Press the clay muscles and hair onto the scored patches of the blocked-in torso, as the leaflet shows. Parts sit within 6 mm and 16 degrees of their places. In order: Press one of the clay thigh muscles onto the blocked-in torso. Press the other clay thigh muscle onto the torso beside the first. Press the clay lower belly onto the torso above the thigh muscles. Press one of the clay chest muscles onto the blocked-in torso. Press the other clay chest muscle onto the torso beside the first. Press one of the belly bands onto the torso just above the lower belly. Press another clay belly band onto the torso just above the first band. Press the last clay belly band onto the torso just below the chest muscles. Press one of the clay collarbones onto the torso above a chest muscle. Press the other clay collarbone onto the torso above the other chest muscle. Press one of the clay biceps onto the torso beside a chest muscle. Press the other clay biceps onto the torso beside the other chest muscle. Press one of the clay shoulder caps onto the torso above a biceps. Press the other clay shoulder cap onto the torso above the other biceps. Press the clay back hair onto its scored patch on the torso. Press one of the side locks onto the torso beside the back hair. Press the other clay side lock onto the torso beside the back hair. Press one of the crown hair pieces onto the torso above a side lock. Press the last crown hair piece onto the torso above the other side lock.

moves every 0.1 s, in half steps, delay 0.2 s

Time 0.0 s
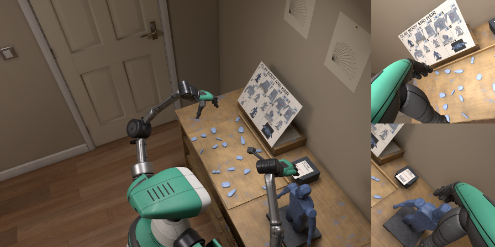C547 R568801445499600500580501560096t515488623i521606624m504606625r487607622l472604602e549800359 L499803544499600500420499440096t515512623i521394624m504394625r487393622l472396602e415809526

hold
Rm500498500
Ri498500500m500481499r500489501l500498501
Ri496500500m500456485r500458494l502476507
Ri495500500m502445462r502437467l506446496
Rm502460457r503450448l507439468
Ri498500500m502483470l505462455
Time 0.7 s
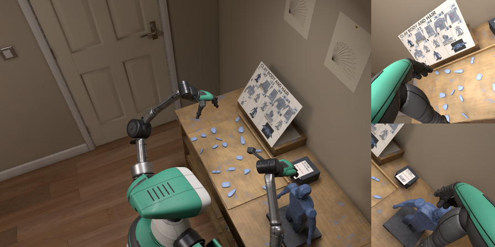C547 R568801445499600500580501560085t515488623i518605624m504571617r487576620l473588608e549800359 L499803544499600500420499440096t515512623i521394624m504394625r487393622l472396602e415809526

Rl501489465
Rm500499494l500500486
Ri500499500m500500495r500501495l500502494
Rt500506501i500494501 L490500493
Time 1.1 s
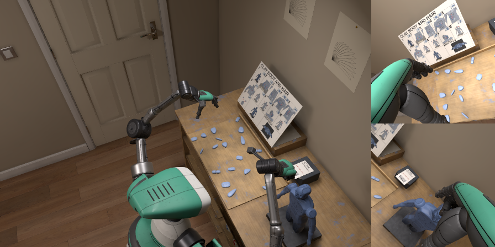C547 R568801445499600500580501560071t515488623i515605624m506544579r490539571l478538564e549800359 L499803544499600500420499440096t515512623i521394624m504394625r487393622l472396602e415809526

Rt500511501i500489501 L476500482
Rt500512501i500486498 L457498468
R498498499t500510499i500486492 L444498458
Rt500510493i500487484 L437498452
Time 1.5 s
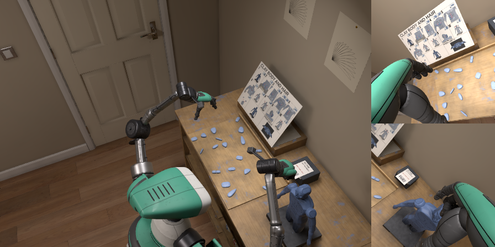C547 R569801445499600500580501560058t515496624i516596625m506544574r490540566l478539560e549800359 L496803542499600500420499440096t515512623i521394624m504394625r487393622l472396602e413809526

Rt500513486i501489486 L435498451
Rt500511484i501490491 L442498455
Rt501510489i501496497 L452500465
Rt500505495i500496500 L470500476
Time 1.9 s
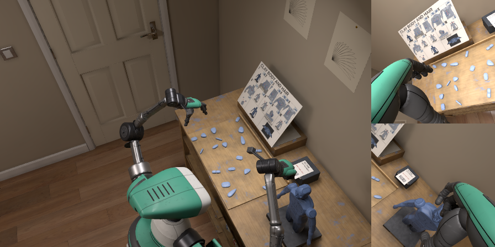C547 R568801445499600500580501560033t516512615i516578609m506544574r490540566l479539560e549800359 L483803532500600500420500439096t515512623i521394624m504394625r487393622l472396602e405813526

Ri500497500
Rt501503499i499500500
Rt501504499i501496499m500500499r500500499l500500499 L500500500
Rt500502500i500499500m501500500
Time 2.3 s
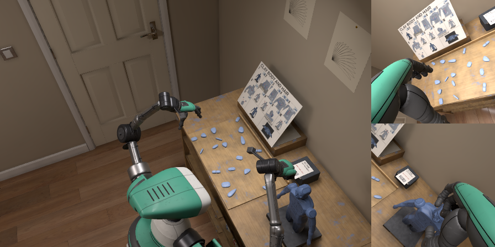C547 R568801445499600500580501560024t516519607i517572608m506544574r490540566l479539560e549800359 L478803528499600500420500439096t515512623i521394624m504394625r487393622l472396602e401815526

Rt500501500i501498500m501500500 B501502500
Rt501505499i501495498m500500498r500500498l501500498 B504507501
Rt501501500i500501500m499500500r500500501l501500501 B507515502
Rr500500501 B511522503
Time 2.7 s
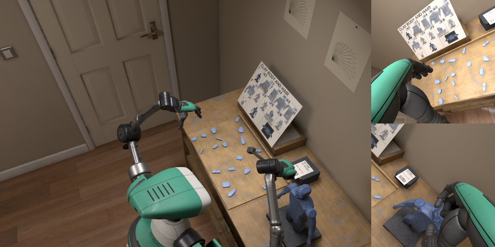C547 R568801445499600500580501560020t516522606i517570607m507544574r490540565l478539559e549800360 L478802529499600500420499439096t515512623i521394624m504394625r487393622l472396602e401815526

B515530503
Rt499499500 B518536504
B521543504
B524548505
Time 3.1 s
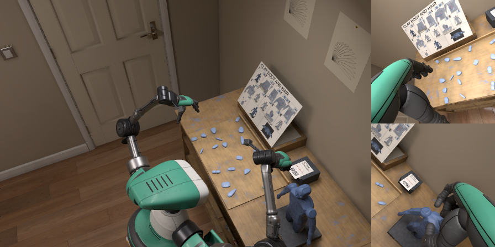C547 R566801458499600500579501561020t517523606i517571607m506544574r490540566l479539560e548800370 L475803540499600500421499439096t515512623i521394624m504394625r487393622l472396602e398815535

B527554506
B529558507
B531562507
B532565507
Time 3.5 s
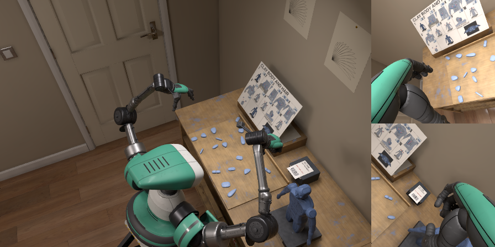C547 R561801482499600500578501562020t516523606i517571607m506544574r490540566l479539560e544800392 L468803563499600500422499438096t515512623i521394624m504394625r487393622l472396602e392815556

B532567507
B533567508
B533567508
B533566507
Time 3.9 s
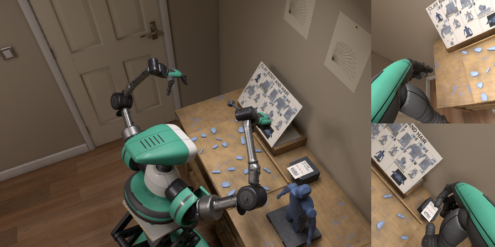C547 R553801514499600500577501564020t516523606i517571607m506544574r490540566l479539560e538800423 L459803593499600500423499436096t515512623i521394624m504394625r487393622l472396602e384815584

B532565507
B531562507
B529558507
B526553506
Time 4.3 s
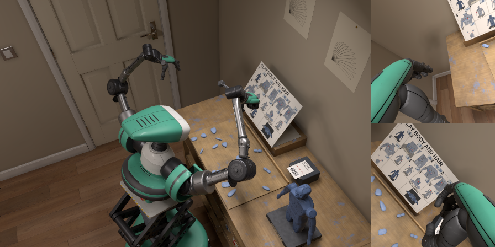C547 R545801546499600499576501565020t516523606i517571607m506544574r490540566l479539560e532800455 L449803624499600500425499434096t515512623i521394624m504394625r487393622l472396602e374815612

B524548505
B521543504
B518537504
B515530504
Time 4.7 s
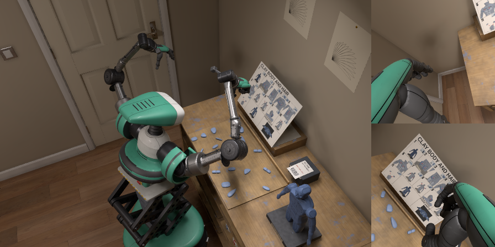C547 R538801572500600499575501567020t516523606i517571607m506544574r490540566l479539560e526800482 L441803647499600500426499433096t515512623i521394624m504394625r487393622l472396602e365815636

B512522503
B507515502
hold
hold
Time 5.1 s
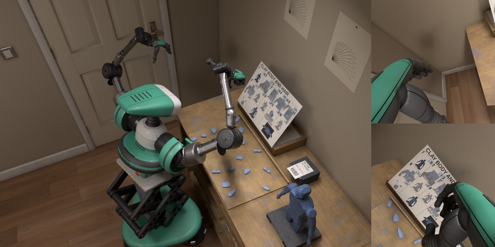C547 R534801586500600499574501567020t516523606i517571607m506544574r490540566l479539560e523800497 L436803660499600500426499432096t515512623i521394624m504394625r487393622l472396602e360815649

hold
hold
hold
hold
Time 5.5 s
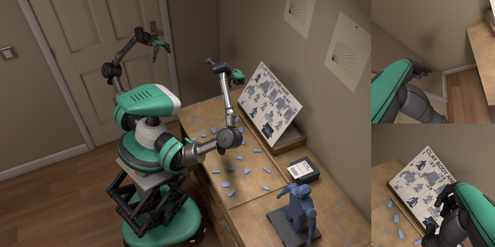C547 R534801585500600500574501567020t516523606i517571607m506544574r490540566l479539560e522800499 L436802660499600500426499432096t515512623i521394624m504394625r487393622l472396602e360815651

hold
hold
hold
hold
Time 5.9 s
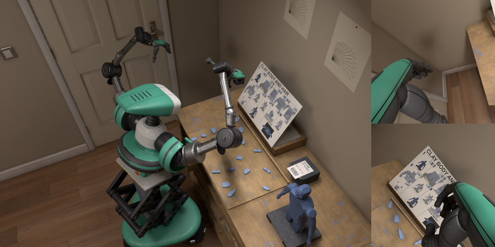C547 R534801586500600500574501567020t516523606i517571607m506544574r490540566l479539560e522800499 L436803661499600500426499432096t515512623i521394624m504394625r487393622l472396602e360815651

hold
R504520499503508509500
R509542497507518519500
R516558496508528528500
R518564497507536531500
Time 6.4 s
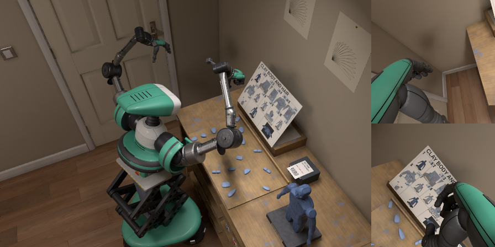C547 R534802586498600500575502566020t516523606i517571607m506544574r490540566l479539560e523801498 L436803660499600500426499432096t515512623i521394624m504394625r487393622l472396602e360815651

R522580496504544535500
R526598495500550535500
R533610493495554532500e514532489
R536614490489558528500e511526493
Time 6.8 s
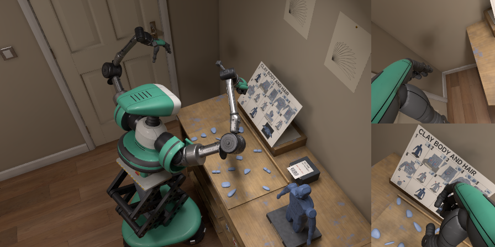C547 R537816586477597508587516546020t516523606i517571607m506544574r490540566l479539560e526807495 L436803660499600500426499432096t515512623i521394624m504394625r487393622l472396602e360815651

R536608486489560522500
R533598481488562517500
R529584480492564514500
R527572479494564513500
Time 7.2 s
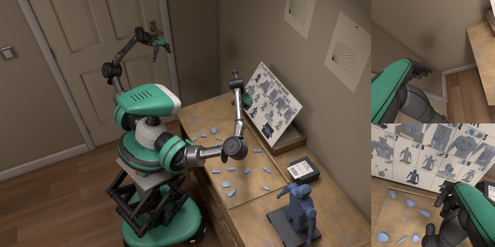C547 R543839584463592516593536507020t516523606i517571607m506544574r490540566l479539560e529814493 L436803660499600500426499432096t515512623i521394624m504394625r487393622l472396602e360815651

R523564480497564511500
R518556480496564513500
R513550483498564514500e502506501
R511544485500564515500
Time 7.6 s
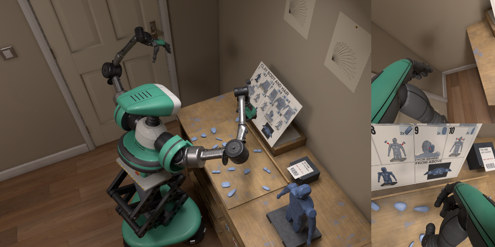C547 R549855580464589529582545465020t516523606i517571607m506544574r490540566l479539560e531819493 L436803660499600500426499432096t515512623i521394624m504394625r487393622l472396602e360815651

R508540486500564515500
R506538487499564516500
R503536490499564518500
R502534492499564518500
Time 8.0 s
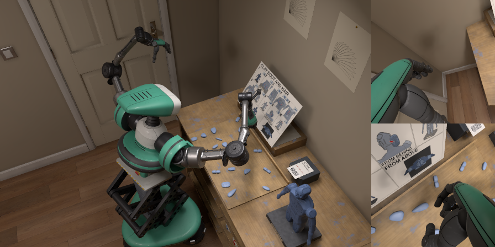C547 R552864578472586543553551432020t516523606i517571607m506544574r490540566l479539560e531821492 L436803660499600500426499432096t515512623i521394624m504394625r487393622l472396602e360815651

R499532496499562518500
R497530497498562520500
R496528499497562522500e501508502
R496528499496562522500e503504505
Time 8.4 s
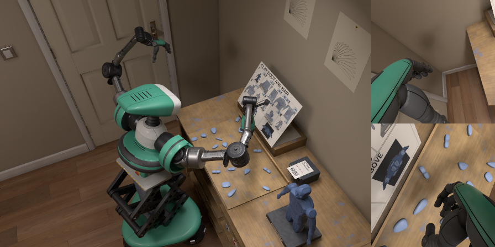C547 R552872576483583552511554417020t516523606i517571607m506544574r490540566l479539560e532824493 L436803660499600500426499432096t515512623i521394624m504394625r487393622l472396602e360815651

R494528500493560523500e503506505
R493528502492560525500e504510507
R493528504492560525500
R494526507491560524500
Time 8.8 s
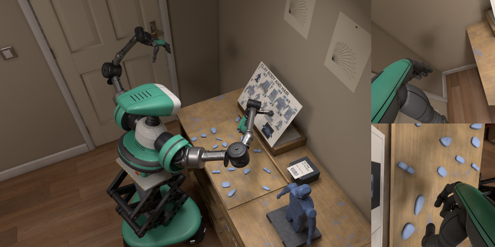C547 R552878576494584555466550420020t516523606i517571607m506544574r490540566l479539560e533825494 L436803660499600500426499432096t515512623i521394624m504394625r487393622l472396602e359815651

R492524506488558526500
R492524506486558527500
R493526508483556528500
R493526508481554528500
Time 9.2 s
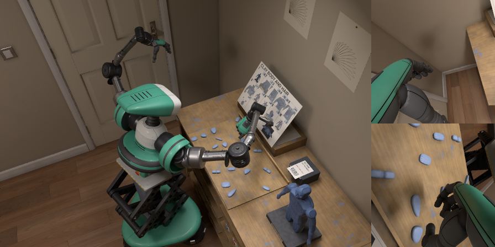C547 R551884577502587549428535440020t516523606i517571607m506544574r490540566l479539560e534828495 L436803660499600500426499432096t515512623i521394624m504394625r487393622l472396602e360815651

R495522509480550525500
R496520507479542521500
R496522505482534518500e502504520
R499524504485526514500
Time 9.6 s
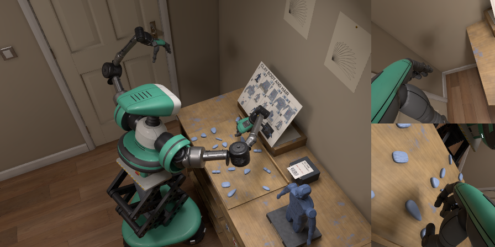C547 R549889579501593536405512470020t516523606i517571607m506544574r490540566l479539560e535831499 L436803660499600500426499432096t515512623i521394624m504394625r487393622l472396602e360815651

R499514502493516508500
R500506500497506503500
hold
hold
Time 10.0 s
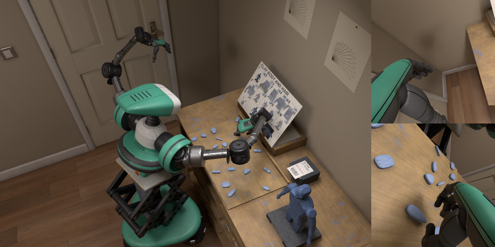C547 R549893579497597526401500489020t516523606i517571607m506544574r490540566l479539560e535832503 L436803660499600500426499432096t515512623i521394624m504394625r487393622l472396602e359815651

R497518495
R497538491502500501500
R495548488502502501500
R497544489
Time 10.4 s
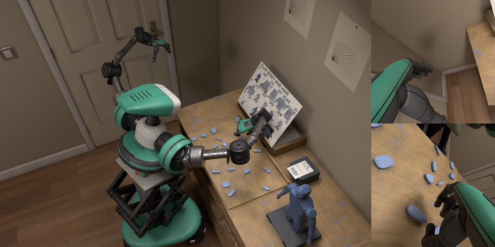C547 R549894579497597525401500489020t516523606i517571607m506544574r490540566l479539560e535833502 L436803660499600500426499432096t515512623i521394624m504394625r487393622l472396602e359815651

R498534493
R499526498
R500520500
R500516500
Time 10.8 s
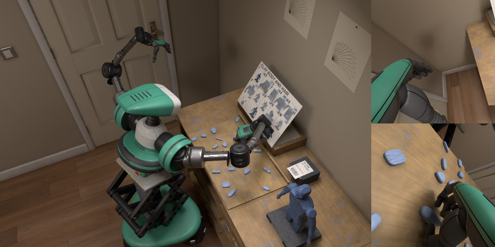C547 R548904577497596526401500490020t516523606i517571607m506544574r490540566l479539560e535836501 L436803660499600500426499432096t515512623i521394624m504394625r487393622l472396602e359815651

R501512498
hold
Ri500501502
hold
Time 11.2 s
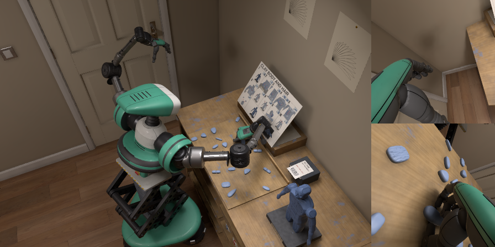C547 R548906577497596526401500490020t516522606i517571606m506544574r490540566l479539560e535837501 L435803660499600500426499432096t515512623i521394624m504394625r487393622l472396602e359815651

R502508499t501502501i500499502
R501504496t501504501i500497502
R502500494
Rt501504500i501496501
R503502497i500495501
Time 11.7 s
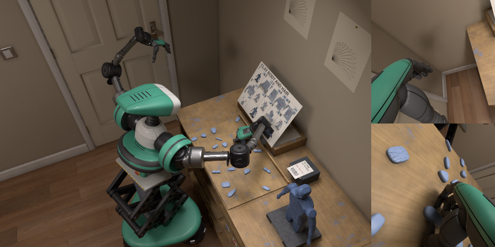C547 R548906577497596526401500490017t517525607i517570607m506544574r490540566l479539560e535837501 L435803660499600500426499432096t515512623i521394624m504394625r487393622l472396602e359815651

hold
Rt500502500i500495501
R501502498t500502500i501495500
Rt500499500i500499500
Rt500500499i500498499r500500499l500500499
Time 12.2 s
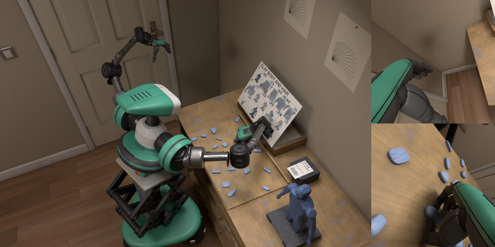C547 R548905576497596526401500490011t517528607i517565608m506543574r490540566l479539560e535837500 L436803660499600500426499432096t515512623i521394624m504394625r487393622l472396602e359815651

Rt500503498i500496498m500500497r500500497l500500497
Rt500505498i501495498
Rm501500497r500500497l501500497
Rt501506498i501494498m501500497r500500497l501500498
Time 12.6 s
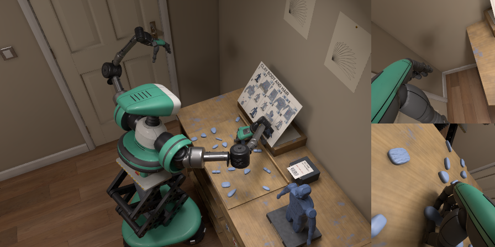C547 R548906576497596526401500490011t517528606i518564607m506543573r490540565l479540559e535837500 L436803660499600500426499432096t515512623i521394624m504394625r487393622l472396602e359815651

Rm500500497r500500497l500500498
Rm500500497r500500497l500500498
R500494500i501493498m500500497r500500497l500500498
R500484500
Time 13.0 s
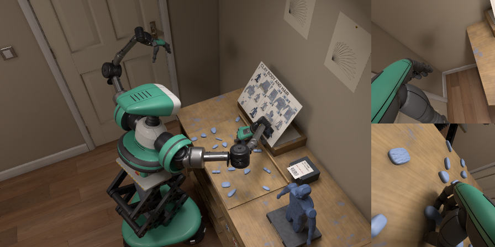C547 R548906576497596526401500490009t517529606i518564607m507544569r490540561l479540555e535837500 L436803660499600500426499432096t515512623i521394624m504394625r487393622l472396602e359815651

R500470500502500499500t500504498i501494498m500500497r500501498l500501498
R500460500t500502499i501496499
R500452500i501497499m500501499r499502499l500501499
R498452499498500501500m500501501r499501500l500500501e498480499
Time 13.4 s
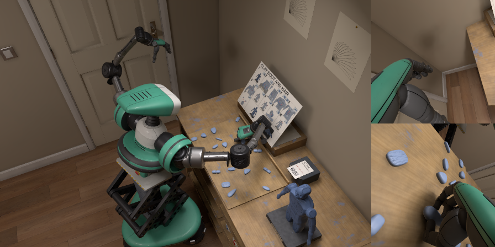C547 R548903576497596527401500490009t518529606i518564608m507544565r491540558l479540553e535836499 L436803660499600500426499432096t515512623i521394624m504394625r487393622l472396602e359815651

R500468500m500500502r499501501e499482504
R500488500
hold
hold
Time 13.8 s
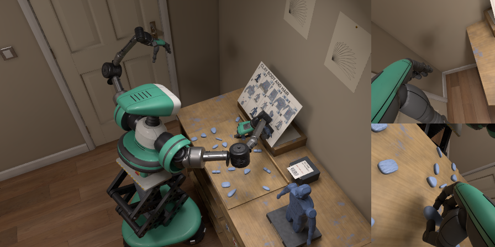C547 R548894576498596526401500490010t518529607i518564608m507544565r490542558l478541553e535833499 L436803660499600500426499432096t515512623i521394624m504394625r487393622l472396602e360815651

R498496499 L499496498
R498486499501500498500e497500495 L497486497e505496504
R500472500e495492496 L497474497e509486505
R501460498e492478500 L497462497501500498500e505474504
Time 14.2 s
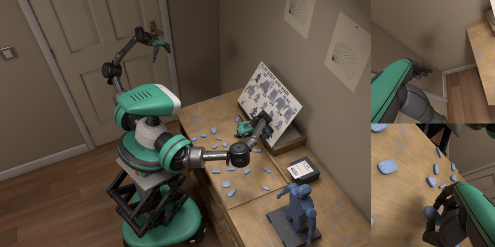C547 R548894576497597526401500490010t518529607i518564608m507544566r490542559l478541553e535832499 L436803660499600500426499432096t515512623i521394624m504394625r487393622l472396602e360815651

R499454498e489470503 L495454496e504464501
R498446499e487462502 L496446499e507456498
R498446499501500498500e489464503 L498448499e511456499
R500452500e489462503 L500452500e507456498
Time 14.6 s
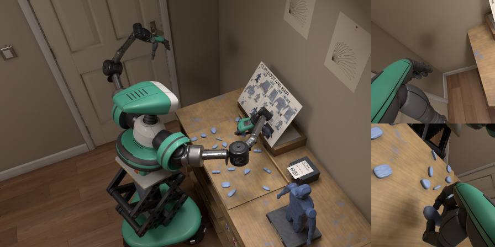C547 R548886576498596526401501490010t518529607i518564608m507544566r490542559l478541553e533829498 L435795660500600500426500432096t515512623i521394624m504394625r487393622l472396602e361810651

R500454500e488458507 L502454501e502456494
R500454500e487458509 L500452500e502454494
R500454500e487458509 L498454499e502456494
R500454500e487458509 L500454500e500456494
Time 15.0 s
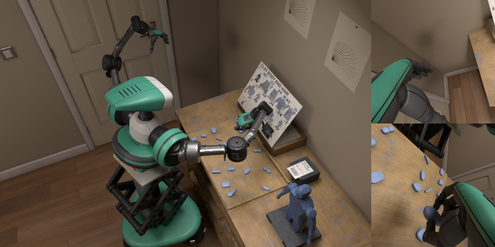C547 R548875576499596527401502490010t518529607i518564608m507544566r490542559l478541553e531820499 L435784660500600500426500432096t515512623i521394624m504394625r487393622l472396602e363800651

R501456498e488458507 L502456501e500456494
R500454500e489458507 L502454501e502456494
R500458500e489462507 L500460500e502460494
R500462500e489464509 L500464500e501464496
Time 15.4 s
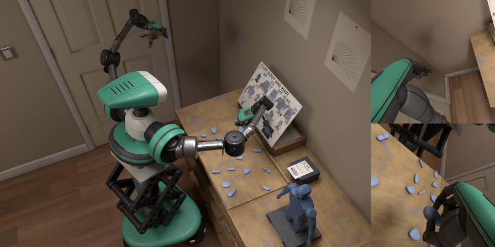C547 R548866576499596527401502490010t518529607i518564608m507544566r490542559l478541553e528812501 L435774660500600500426500432096t515512623i521394624m504394625r487393622l472396602e363791650

R500460500e489462509 L502458501e503460497
R500454500e489458509 L502454501e506456495
R500456500500500500500e488460511 L500456500e504458495
R500458500e488460511 L499458502e505460497
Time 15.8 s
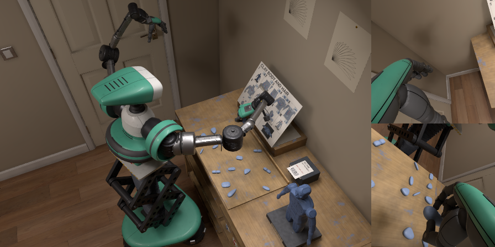C547 R548857576499596527401501490010t518529607i518564608m507544566r490542559l478541553e526804503 L435766660500600500426500433096t515512623i521394624m504394625r487393622l472396602e364783649

R500456500499500502500e488458511 L501454502e507458496
R500456500e491460510 L501458502499500502500e511460497
R500464500e491468508 L502464501e511468499
R500472500e491472508 L502470501e508474500
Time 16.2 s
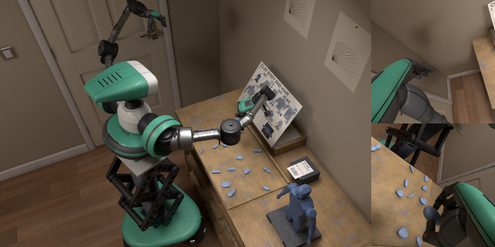C547 R548848576498596527401501490010t518529607i518564608m507544566r490542559l478541553e524795505 L435757660500600500426500433096t515512623i521394624m504394625r487393622l472396602e365774648

R500480500e491476508 L502478501e500478500
Re494486505 L501490502
hold
hold
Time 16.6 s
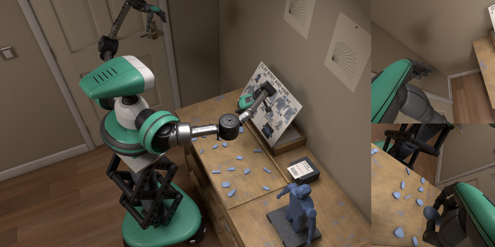C547 R548842576498596526401500490010t518529607i518564608m507544566r490542559l478541553e522789507 L436750660499600500426499433096t515512623i521394624m504394625r487393622l472396602e366768648

hold
hold
R502500486508504509500
R504504474517506520500
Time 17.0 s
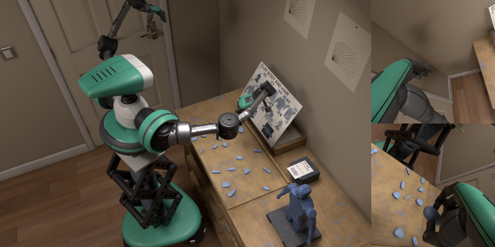C547 R548842576498596526401501490010t518529607i518564608m507544566r490542559l478541553e521789507 L436751661499600500426499433096t515512623i521394624m504394625r487393622l472396602e366768648

R504508466527510529500i500496498m500500501r500500501
R502508467531512535500
R496508465538516539500
R491502466544520542500m500500499r500500499
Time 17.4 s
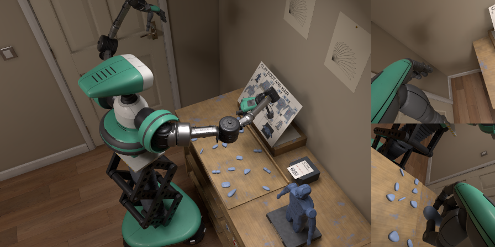C547 R548843573488592537401490493010t518529607i518564608m507544566r490542559l478541553e522792502 L436750661499600500426499433096t515512623i521394624m504394625r487393622l472396602e366768648

R494494458546522543500t501503499
R498488451546522543500i501495497m500501498r500501498l500501499
R505484443546522543500t500504498i501494497m500501498r500501498l500501498
R508480438547524544500t500505497m500501498r500501498
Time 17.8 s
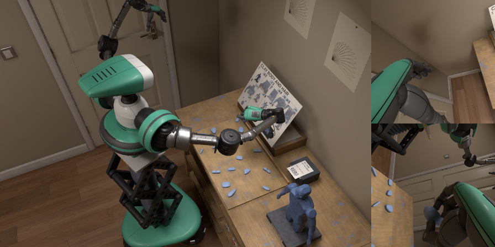C547 R547843566471572563407462499010t518529607i518564608m507544566r490542559l478541553e521800491 L436750661499600500426499433096t515512623i521394624m504394625r487393622l472396602e366768648

R510476432547524544500t500506497m500500498
R512474426546522543500
R514474421545522545500m500500499
R515476417544522547500
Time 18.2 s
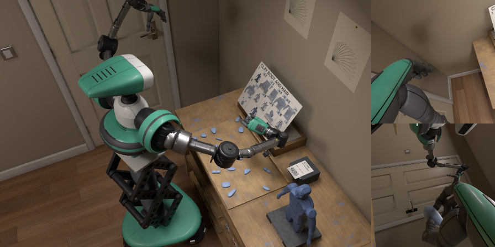C547 R548837555467537587423436498010t519529607i518563607m507545564r490543557l478542551e517808479 L436750660499600500426499433096t515512623i521394624m504394625r487393622l472396602e366768648

R513480414542520548500
R512484412541518550500
R511492407538518553500
R510500405535516557500
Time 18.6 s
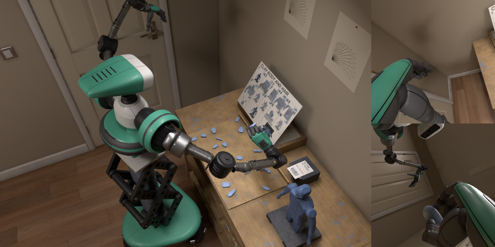C547 R552831538476500597445417486010t519529607i518563607m507545563r490543557l478541551e512813471 L436750660499600500426499433096t515512623i521394624m504394625r487393622l472396602e366768648

R507508402533516558500
R505516401530516559500e454514444
R505526399526516560500e446516442
R503532399523516561500e443512441
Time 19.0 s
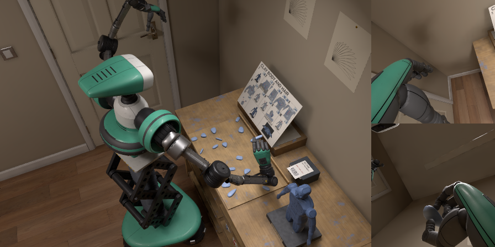C547 R555830518495470595477408470010t519529607i518563607m507545563r490543557l478541551e505817461 L436750660499600500426499433096t515512623i521394624m504394625r487393622l472396602e366768648

R502540398523516563500e441504440
R502548396521516563500e437506445
R504556397519518562500e442500451
R506560397516518563500
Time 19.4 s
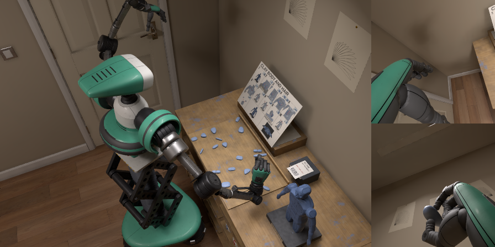C547 R558835497522459588512411455010t519529607i518563607m507545563r490543557l478541551e494819449 L436750660499600500426499433096t515512623i521394624m504394625r487393622l472396602e366768648

R505564399514520563500
R507568400514522563500
R510572403513522562500
R514574404513524560500
